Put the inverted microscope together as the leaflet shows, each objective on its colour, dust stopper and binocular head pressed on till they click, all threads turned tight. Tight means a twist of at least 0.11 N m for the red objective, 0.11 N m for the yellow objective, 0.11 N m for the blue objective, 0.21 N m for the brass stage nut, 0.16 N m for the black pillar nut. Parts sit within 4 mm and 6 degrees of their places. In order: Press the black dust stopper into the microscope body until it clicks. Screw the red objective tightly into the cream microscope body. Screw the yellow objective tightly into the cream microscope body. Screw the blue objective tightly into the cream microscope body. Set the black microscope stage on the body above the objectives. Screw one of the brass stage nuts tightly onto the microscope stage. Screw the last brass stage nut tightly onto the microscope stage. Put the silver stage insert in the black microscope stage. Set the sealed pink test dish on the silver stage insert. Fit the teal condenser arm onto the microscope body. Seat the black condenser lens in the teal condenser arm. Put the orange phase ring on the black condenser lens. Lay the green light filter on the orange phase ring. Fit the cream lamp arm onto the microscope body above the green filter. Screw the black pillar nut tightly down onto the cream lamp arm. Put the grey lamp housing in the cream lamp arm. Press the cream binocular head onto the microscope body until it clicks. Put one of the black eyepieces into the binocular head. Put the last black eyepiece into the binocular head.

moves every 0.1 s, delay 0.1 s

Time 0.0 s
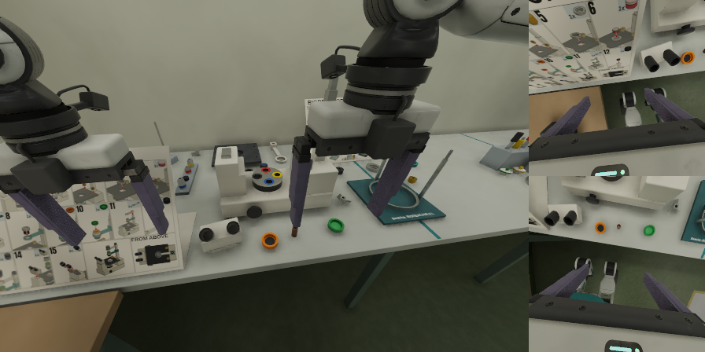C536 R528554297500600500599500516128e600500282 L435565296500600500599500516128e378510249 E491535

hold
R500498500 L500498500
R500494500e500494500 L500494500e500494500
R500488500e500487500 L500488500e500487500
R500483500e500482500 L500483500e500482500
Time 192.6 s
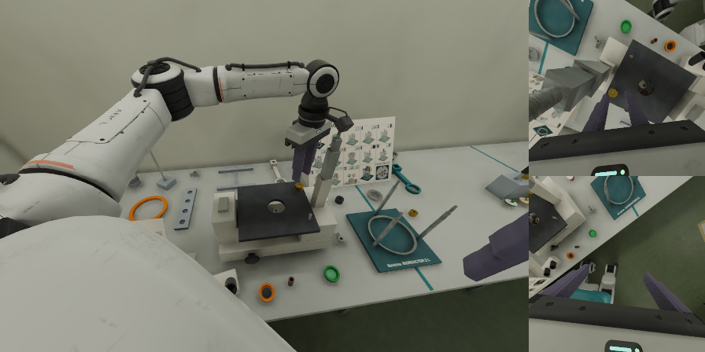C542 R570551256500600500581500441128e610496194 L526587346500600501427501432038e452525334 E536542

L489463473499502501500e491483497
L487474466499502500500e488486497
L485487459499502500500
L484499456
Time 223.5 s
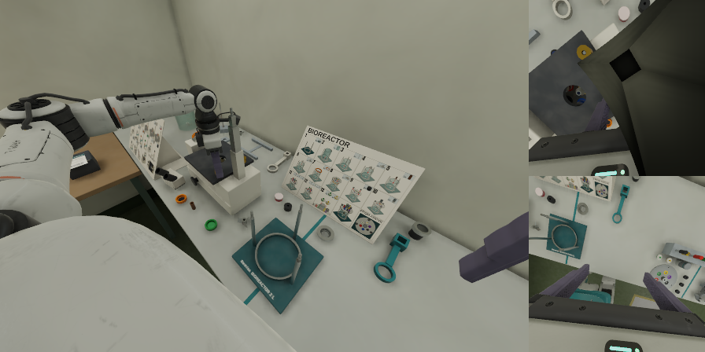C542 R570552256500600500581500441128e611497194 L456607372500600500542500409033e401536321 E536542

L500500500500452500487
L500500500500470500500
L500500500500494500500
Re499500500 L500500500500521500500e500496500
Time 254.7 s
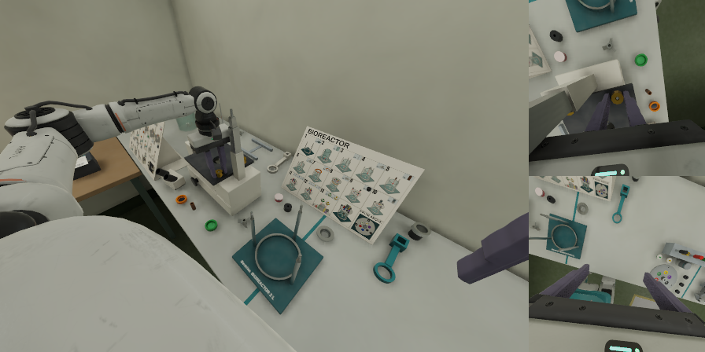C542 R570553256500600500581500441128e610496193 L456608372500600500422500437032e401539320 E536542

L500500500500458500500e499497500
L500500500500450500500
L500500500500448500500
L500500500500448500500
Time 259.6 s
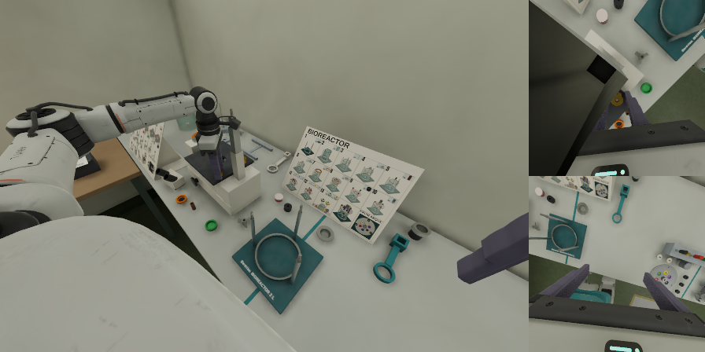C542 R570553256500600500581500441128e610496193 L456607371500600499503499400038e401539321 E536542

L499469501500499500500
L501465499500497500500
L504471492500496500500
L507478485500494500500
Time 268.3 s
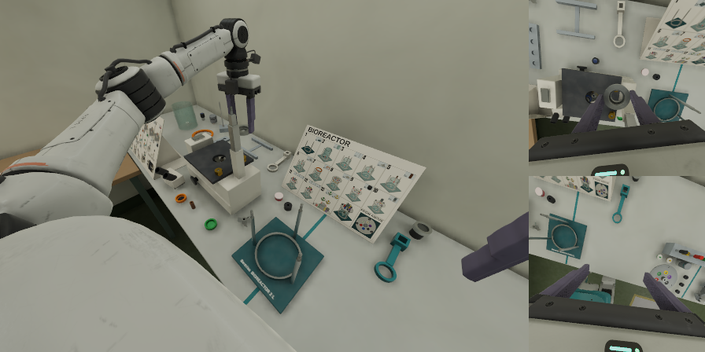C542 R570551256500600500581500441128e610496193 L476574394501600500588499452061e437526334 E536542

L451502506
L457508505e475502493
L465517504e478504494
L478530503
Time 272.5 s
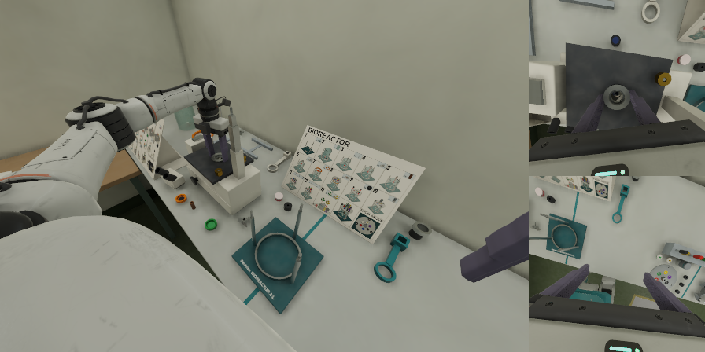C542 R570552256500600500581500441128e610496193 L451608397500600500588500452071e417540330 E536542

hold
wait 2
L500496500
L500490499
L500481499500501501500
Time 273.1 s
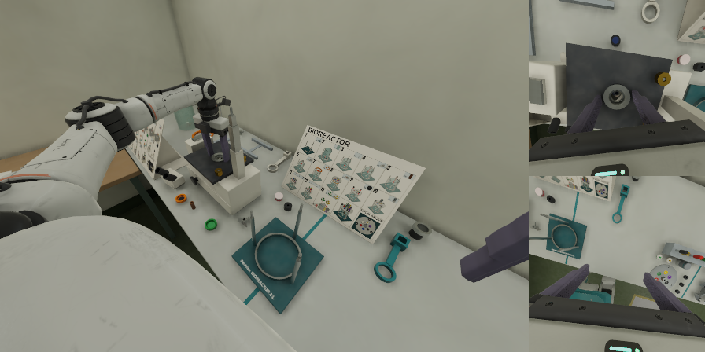C542 R570552256500600500581500441128e610496193 L451607397500600500588500452072e417540329 E536542

L501475500500502501500
L505472502500503500500
L510474505500504500500
L522483509500505500500
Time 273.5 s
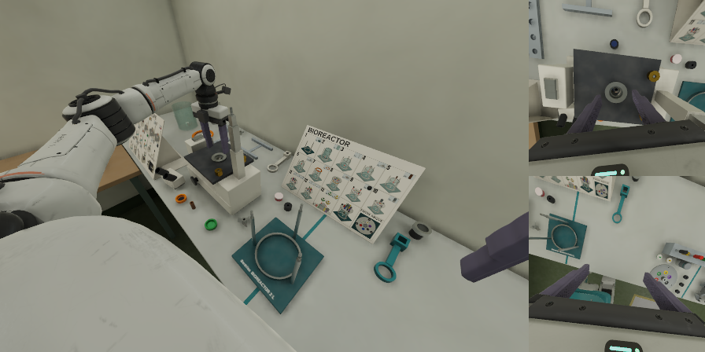C542 R570552256500600500581500441128e610496193 L453595398500600500585500448072e420536331 E536542

L534493513500505500500
L542498517500505500500
L544500517500505500500
L536500512501504501500
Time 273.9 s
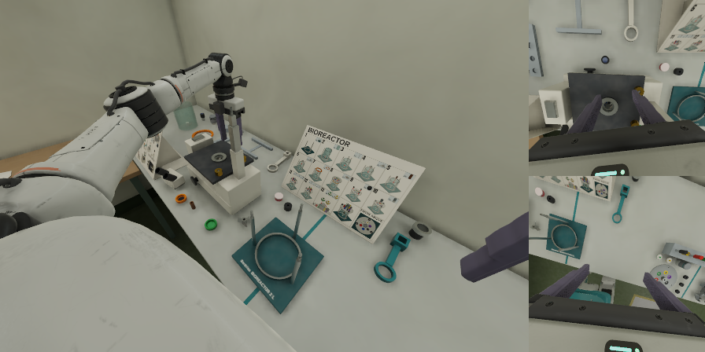C542 R570552256500600500581500441128e610496193 L470593404500600499581499441072e442534335 E536542

L525500507501503501500
L518500505501502500500
L517500504501502500500e545493493
L512500502e539494493
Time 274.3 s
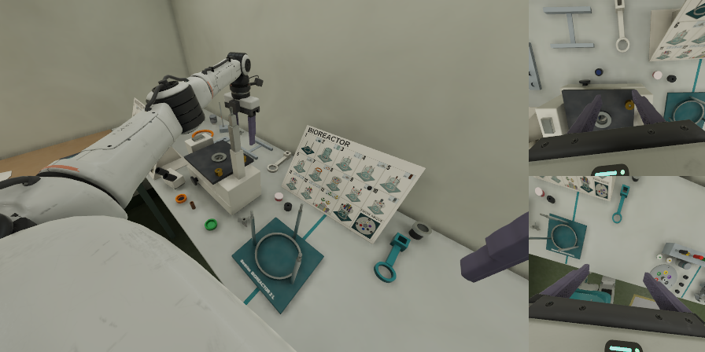C542 R570552256500600500581500441128e610496193 L479593406500600500579500438072e455532335 E536542

L505499500e516497496
L498500500500500500500
hold
L500501500
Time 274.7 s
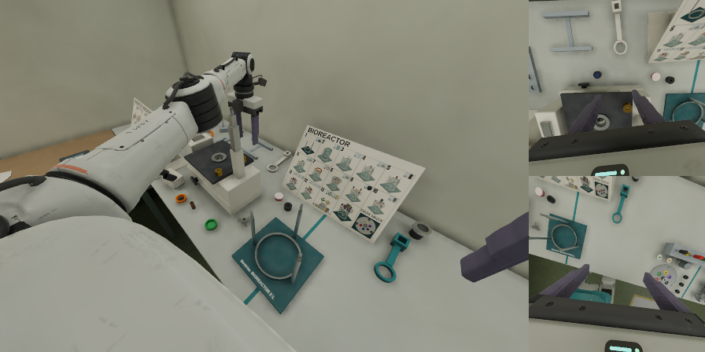C542 R570552256500600500581500441128e610496193 L481593406500600500578500438072e465530333 E536542

hold
L502495499500502500507e488499503
L505486496500504500500e474496504
L509475491500507500500e477492504
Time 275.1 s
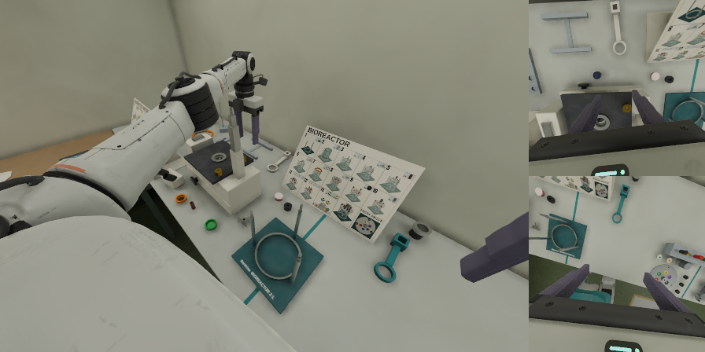C542 R570552256500600500581500441128e610496193 L482591406500600500577500436073e463530333 E536542

L514465487500511500500
L520460482500514500500
L525464477500515500500
L530475472499516500500
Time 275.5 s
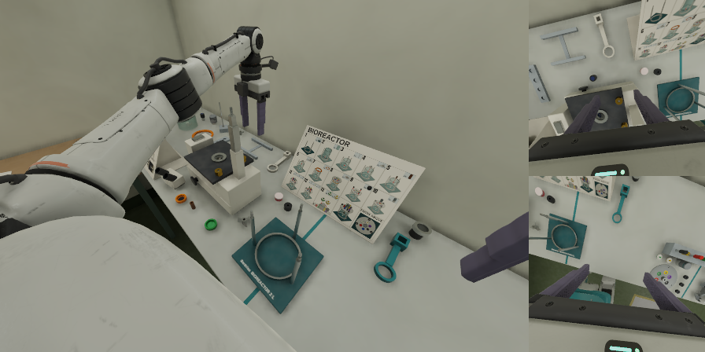C542 R570552256500600500581500441128e610496193 L489576399499600501564501423079e455525334 E536542

L534489469499516500500
L534504470499515500500
L529520474499515500500e496510501
L522534480499515499500
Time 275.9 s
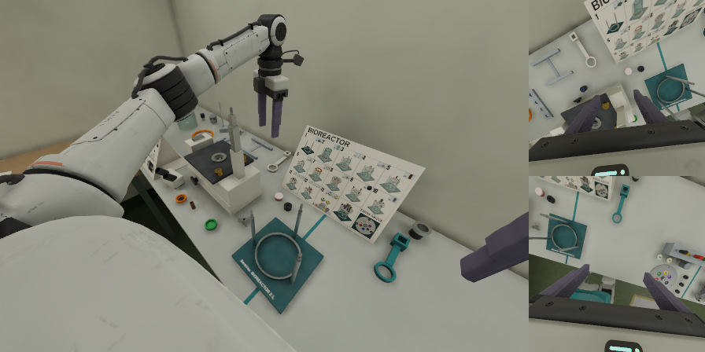C542 R570552256500600500581500441128e610496193 L504573386499600501544501410079e453525334 E536542

L514544488499515499500
L508549493499514499500
L507551494500514500500
L507551494500514500500
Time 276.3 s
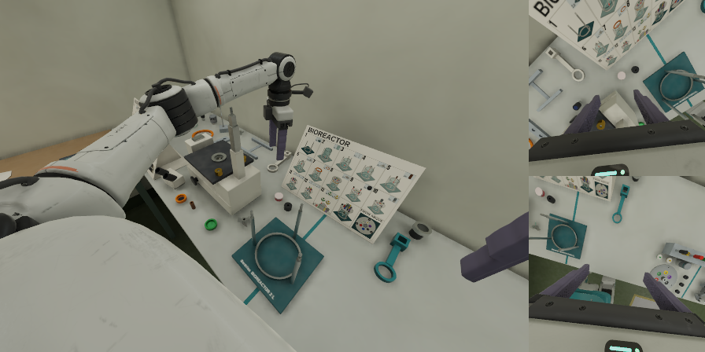C542 R570552256500600500581500441128e610496193 L509593381500600500522500403079e451534335 E536542

L507551493500514499500
L507551494500514499500
L507550494500514500500
L507548494500513500500
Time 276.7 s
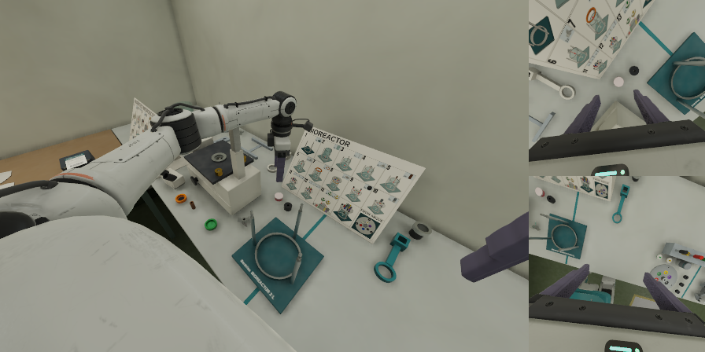C542 R570552256500600500581500441128e610496193 L513619378500600500497500400079e452547334 E536542

L506544495500511500500
L504536497500508500500
L502527499
L501517500501501499500
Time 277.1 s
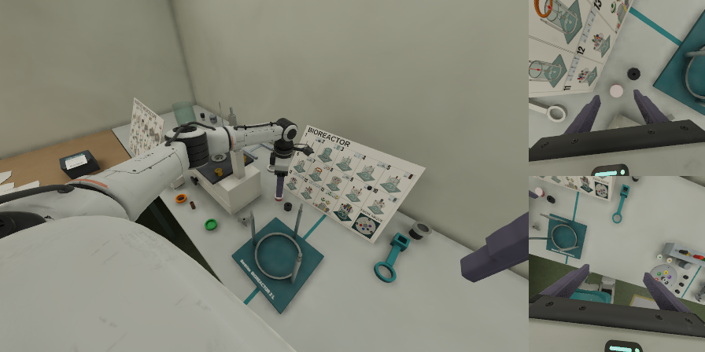C542 R570552256500600500581500441128e610496193 L515635376499600500485500401079e456555332 E536542

L500507500
hold
hold
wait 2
L499511501e505502500
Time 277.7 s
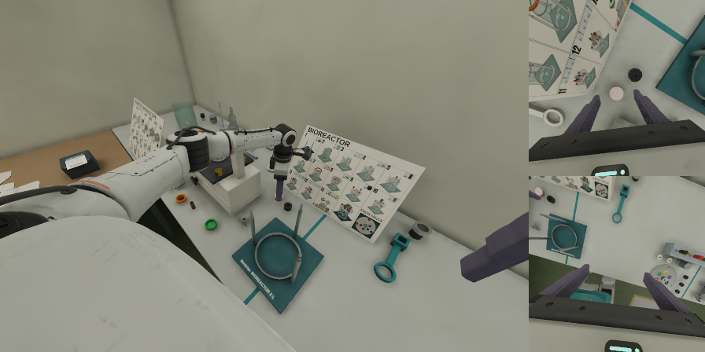C542 R570552256500600500581500441128e610496193 L515637376500600501485501401079e455556332 E536542

L499521501499500500474e507506497
L499522500
L500517501
L500509501
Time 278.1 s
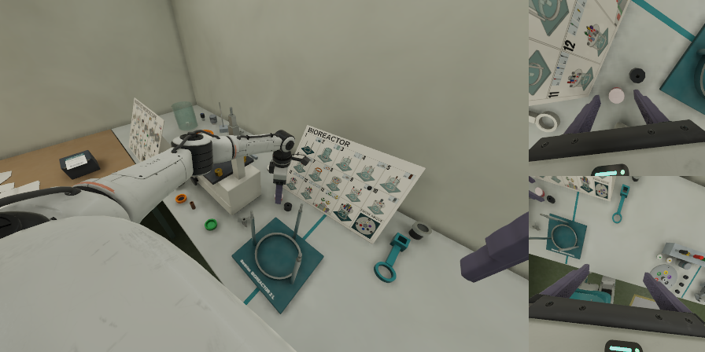C542 R570552256500600500581500441128e610496193 L514644376500600499485499401079e457558331 E536542

L500503500
hold
L500500500500500500480
hold
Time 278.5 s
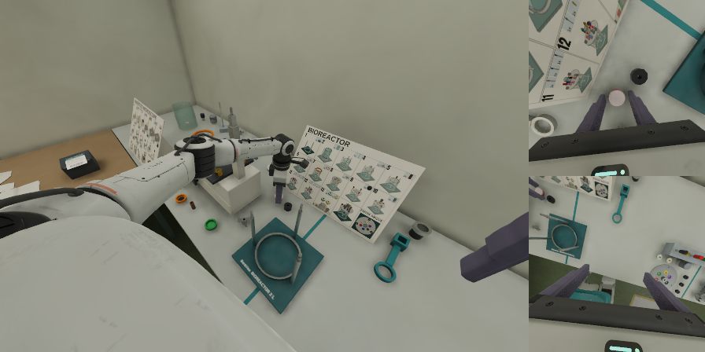C542 R570552256500600500581500441128e610496193 L514647377500600500485500401053e458559331 E536542

hold
hold
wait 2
L500492500
L500483500
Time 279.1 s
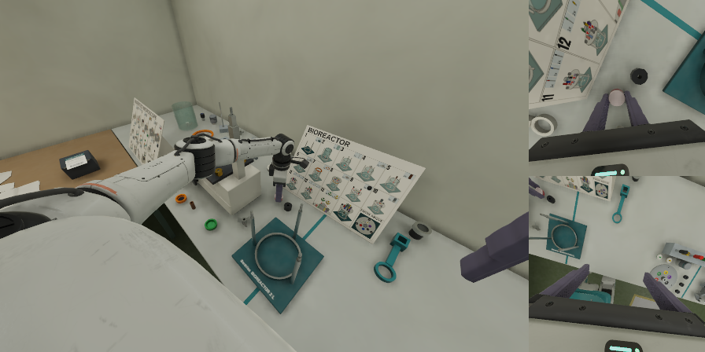C542 R570552256500600500581500441128e610496193 L514646376500600499485499401037e458559331 E536542

L500474500
L500467500500499500500
L500457500500498500500
L499450500499498501500e493475505
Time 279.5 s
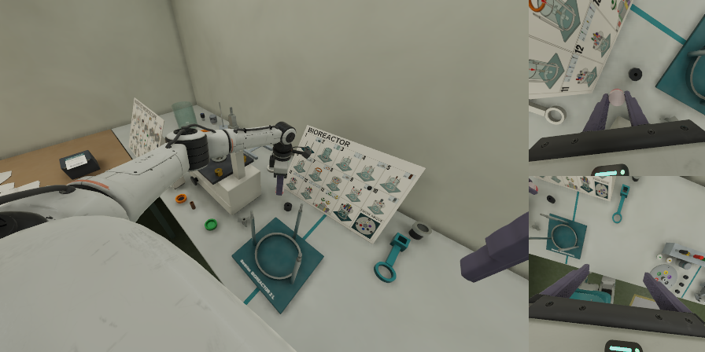C542 R570552256500600500581500441128e610496193 L514633377500600500486500401037e455555333 E536542

L499447500499498501500
L500447499500498500500
L500447499500498500500
L500447500499498501500
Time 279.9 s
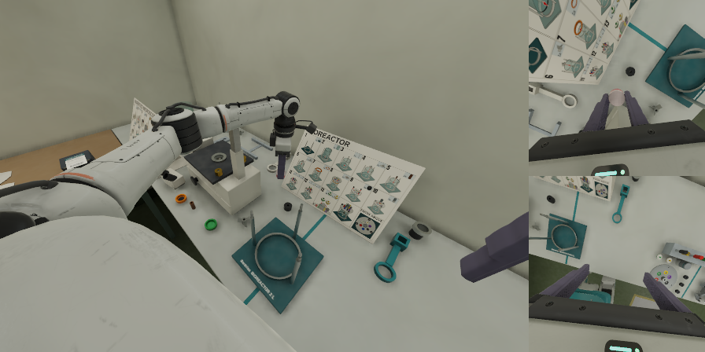C542 R570552256500600500581500441128e610496193 L514610376500600500489500401037e452544335 E536542

L501447500499498501500
L500447500500498500500e505473500
L498447501500497500500
L495448502500497500500
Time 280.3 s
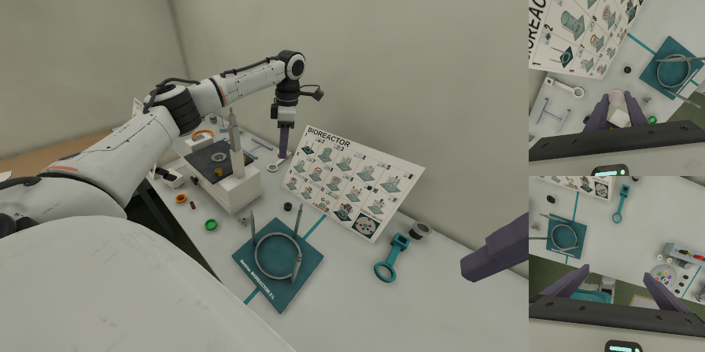C542 R570552256500600500581500441128e610496193 L514582377500600500493500400037e454531335 E536542

L488450504500498500500
L479454507500498500500
L468463510500497501500
L459472513500497501500e479482497
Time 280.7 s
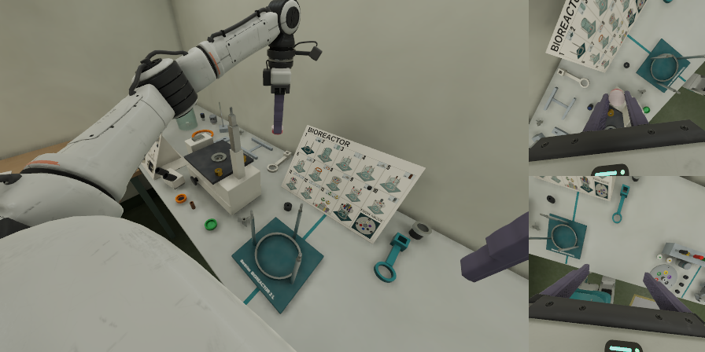C542 R570552256500600500581500441128e610496193 L505562380500600500497500400037e452522334 E536542

L454483515500497500500e472485498
L451491516500497500500e471494498
L450497516e472500498
L449500516500498501500e475501498
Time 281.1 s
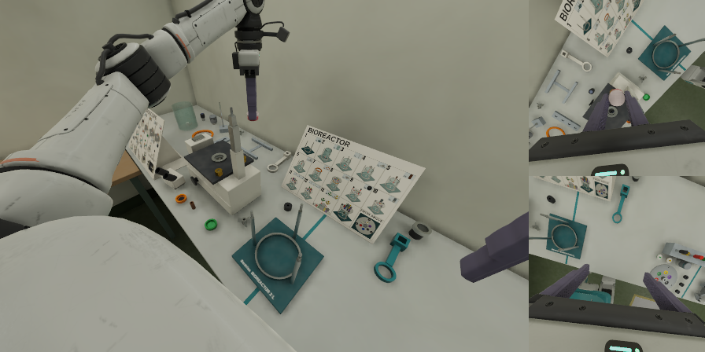C542 R570552256500600500581500441128e610496193 L484557387500600500501500400037e439518333 E536542

L449501516500497501500e476501496
L450502516
L453510516500498500500
L457522514500497500500
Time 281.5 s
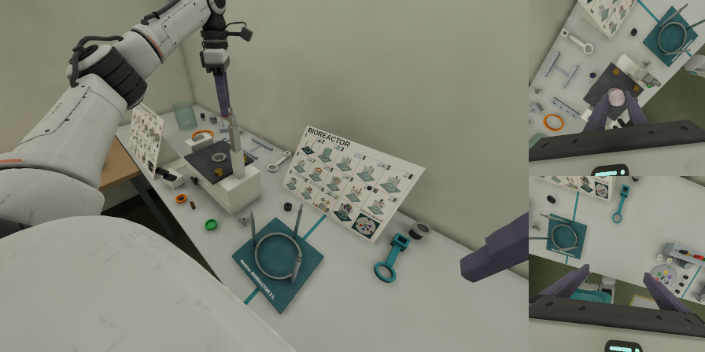C542 R570552256500600500581500441128e610496193 L464558393500600500504500400037e432518332 E536542

L468535510501497501500
L480544507501497501500
L491550504
L498552501500498499500
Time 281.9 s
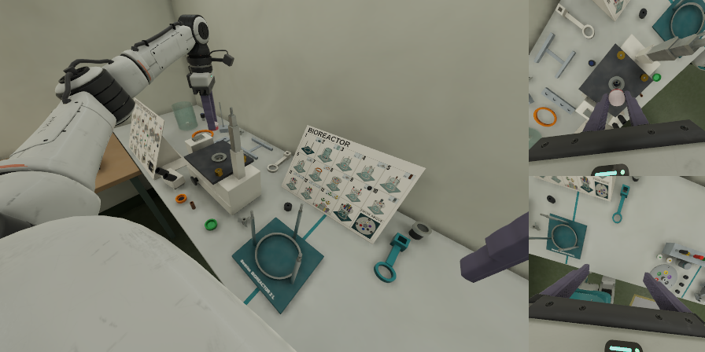C542 R570552256500600500581500441128e610496193 L451578397499600500508500400037e421528331 E536542

L500548500500498499500e489516497
L500542500500498500500
L500532500
L501523500
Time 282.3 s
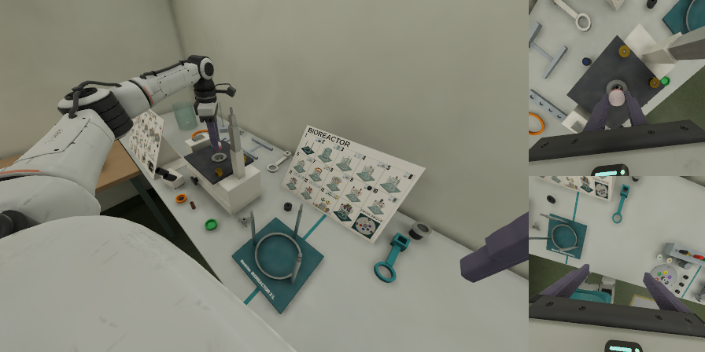C542 R570552256500600500581500441128e610496193 L451597397499600500511500401037e418535330 E536542

L501511500
L500503500
hold
hold
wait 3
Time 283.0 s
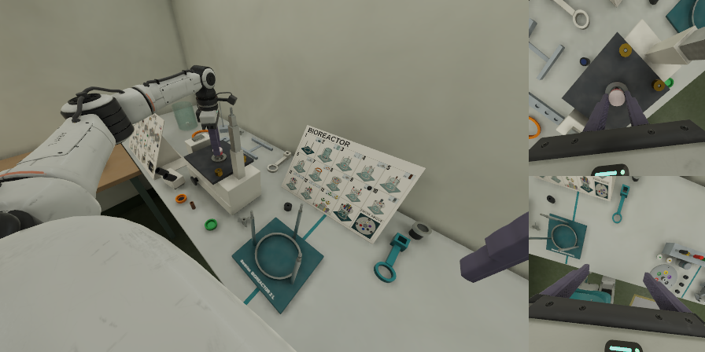C542 R570552256500600500581500441128e610496193 L451600397499600500511500401037e418536330 E536542

L500501500
L500503500
L500504500
L500505500501500499500
L500505500
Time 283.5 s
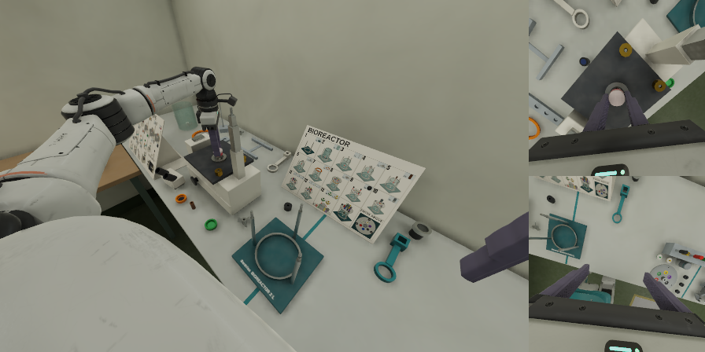C542 R570552256500600500581500441128e610496193 L451601397500600500511500401037e418536330 E536542

L499504500
L499504500
L500505500
L500505500
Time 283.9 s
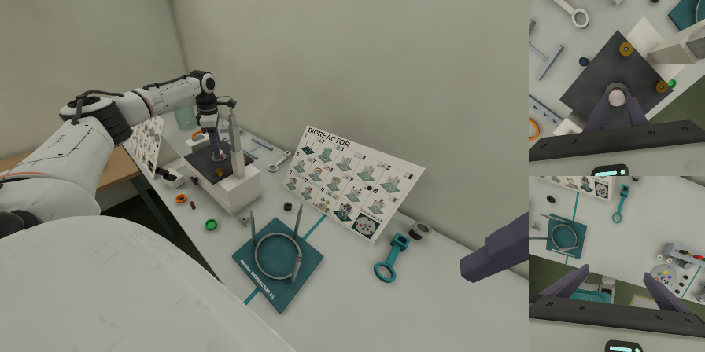C542 R570552256500600500581500441128e610496193 L451603397500600501511501401037e417537329 E536542

L500505500
L500505500
L501505500
L501504500
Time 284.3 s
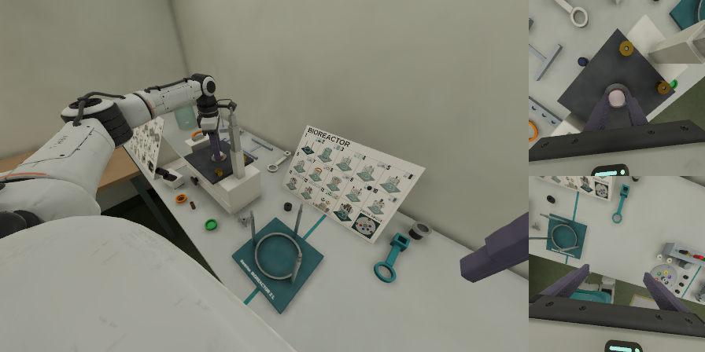C542 R570552256500600500581500441128e610496193 L451606397500600501511501401037e417538329 E536542

L500504500
L500504500
hold
hold
L500501501
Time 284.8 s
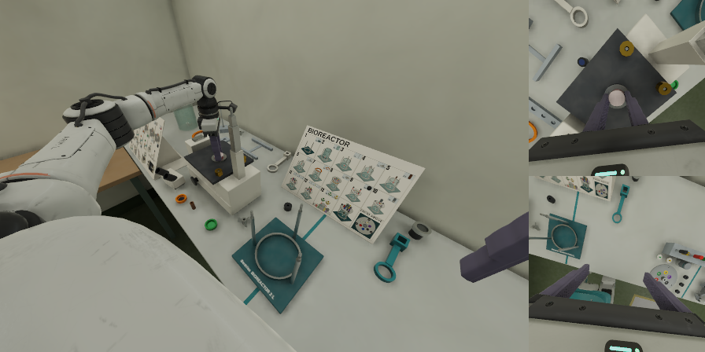C542 R570552256500600500581500441128e610496193 L451606397500600501511501401037e417539330 E536542

hold
hold
hold
L500500500
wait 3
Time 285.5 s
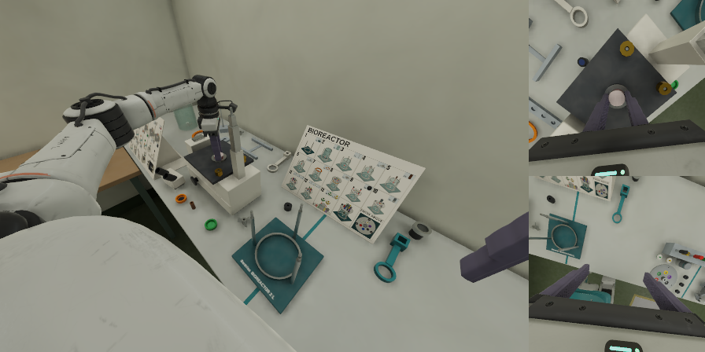C542 R570552256500600500581500441128e610496193 L451606397500600501511501401037e417538330 E536542

L500500500500500500511
hold
hold
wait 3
R507507507501500499500 L500495500
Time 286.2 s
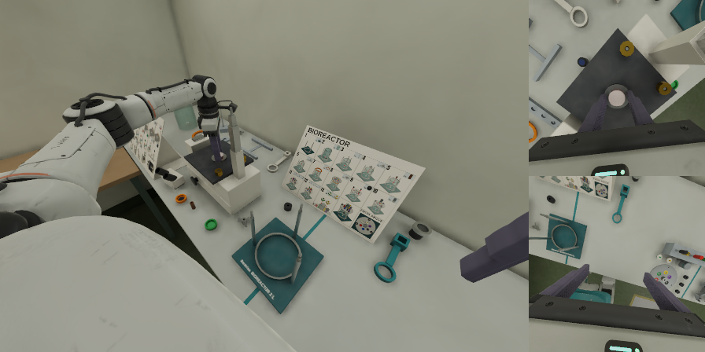C542 R570552256500600500581500441128e610496193 L451606397500600501511501401048e417538330 E536542

R514515516503500498495 L500488499
R521522524505500497500 L501479497
R527528529506500496491 L502472494
R530530532506500496500e505512509 L504463490
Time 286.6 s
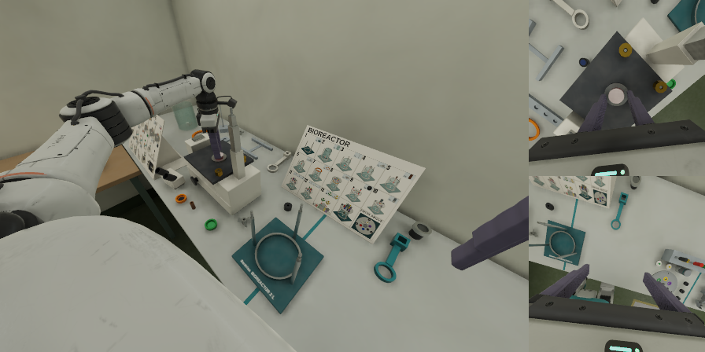C542 R576558262503600504581500441123e611499195 L451601396500600501511501401048e417537329 E536542

R531531534506500495497 L505457487
R530531534507500495500 L505454486499500500500
R530531534507500495496 L505453486
R531531534507500495500 L507452485
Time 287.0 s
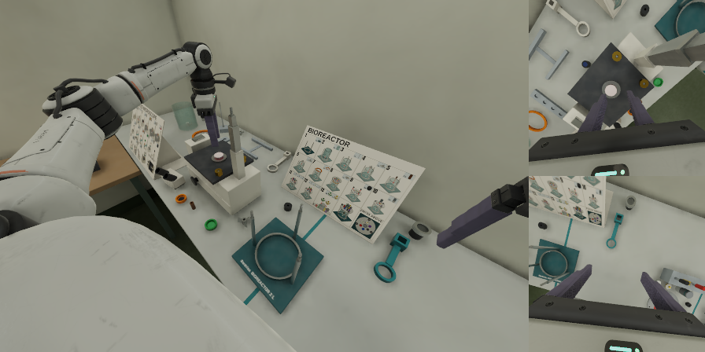C542 R589572277509599512581500441116e614505200 L453583391500600501511501401048e415532328 E536542

R531531534507500495497e502513512 L507453485
R531530534508500495500e501512513 L507456482e504481499
R530530534508500495496 L509459477e499475495
R530530534507500495500 L513467469e493473491
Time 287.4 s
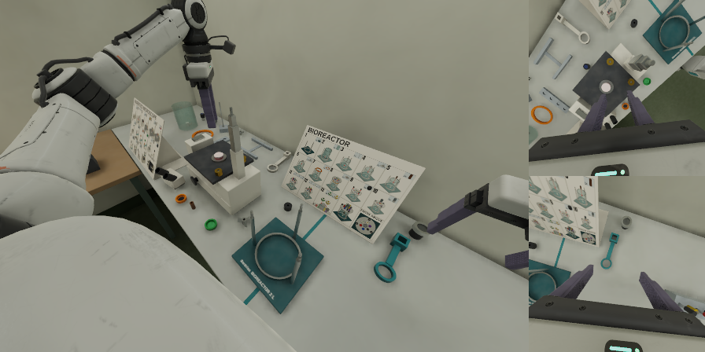C542 R603585292516596522581500441109e615511206 L456562384500600501511501401048e416524328 E536542

R531530534507500495497 L515476461e488479489
R531530534507500495500 L516488457e487489491
R530530534507500495496 L518498455e488497493
R530531534508500495500 L519507455
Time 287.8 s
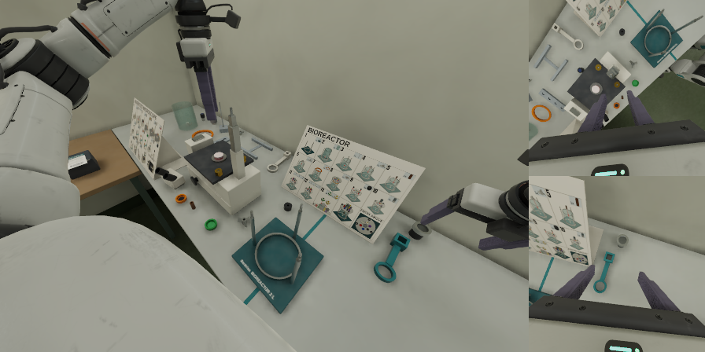C542 R616599307523592531581500441102e615519214 L463550368500600501511501401048e411516324 E536542

R530530534508500495497 L518514456
R531530534507500495500 L517523459498500500500
R530529534507500495500 L515530463
R526529530507500495500 L513535468
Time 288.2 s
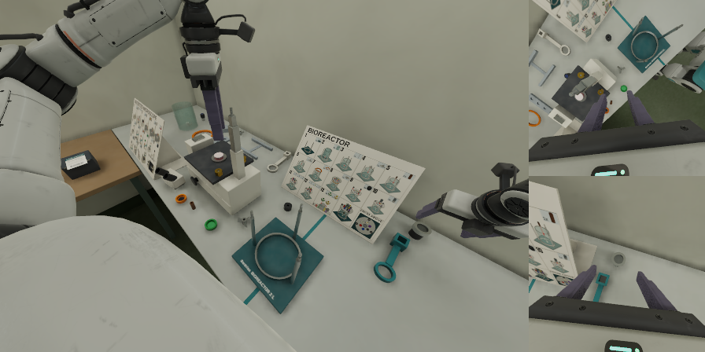C542 R630613321529587540581500441095e612531223 L470556349499600501511501401048e407518322 E536542

R521527524506500496500e488524520 L511535473
R513523515e489518515 L508529480e495506498
R506518508502500498497 L506519487
R503510503 L503509493
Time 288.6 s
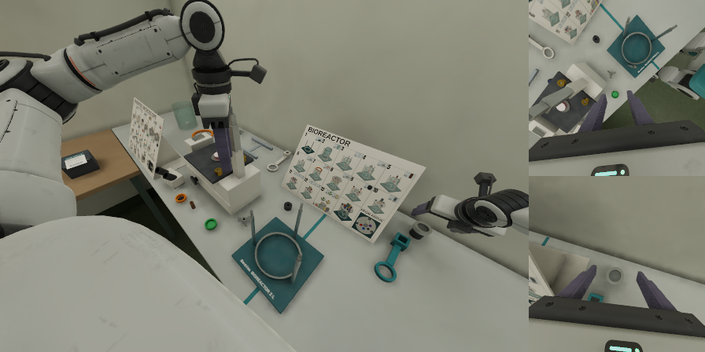C542 R639626332533583546581500441095e606543232 L475571336499600500511500401048e404522321 E536542

R501504500
R500500500
hold
hold
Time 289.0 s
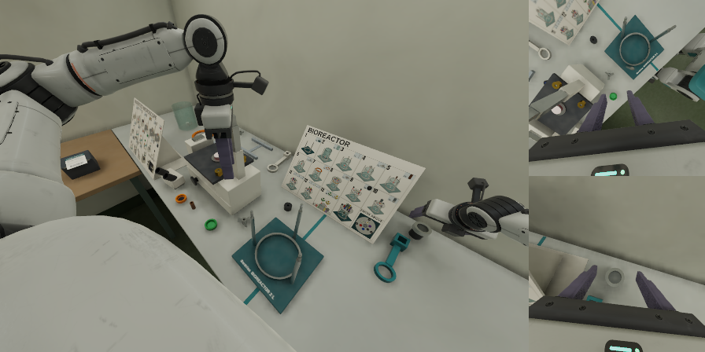C542 R639628332534582547581500441092e606543232 L476573335500600500511500401048e404522321 E536542

hold
R499511500500500501500
R499521500500500501474
R499523501
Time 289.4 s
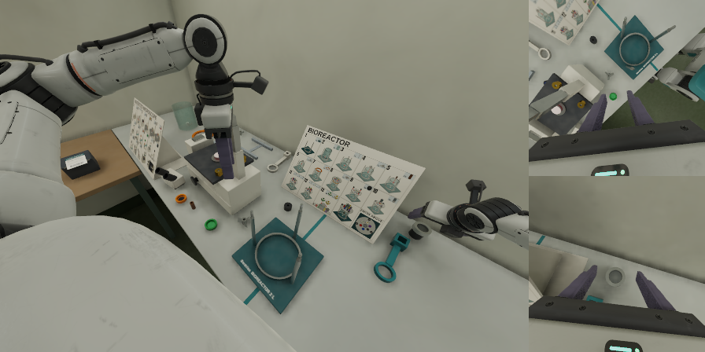C542 R639631332533582546581500441092e606545233 L476572335500600500511500401048e404522321 E536542

R499517501
R499510500
hold
hold
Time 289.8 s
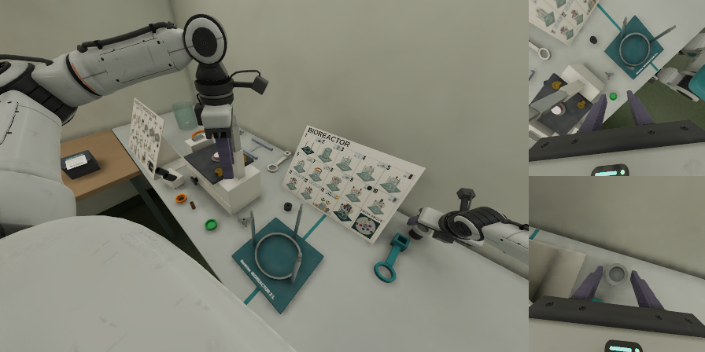C542 R639638332533582546581500441066e604550234 L476572335500600500511500401048e404522321 E536542

R500500500500500500475
hold
hold
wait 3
R500492500
